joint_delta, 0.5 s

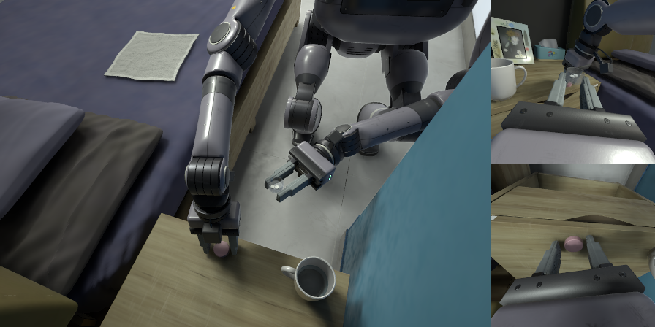R joints 69 18 -61 29 61 -65 -2, 668 -299 16, 30 3 -95, -16 99 -2, 50. L joints 49 -8 -84 56 109 30 122, 550 -196 97, 75 -66 5, -66 -75 -1, 29. Torso joints 25. Camera 806 -164 600, -51 -18 -84, -21 97 -8

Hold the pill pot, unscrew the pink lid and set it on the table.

R500524499564494471533501 L500500500500501500499487
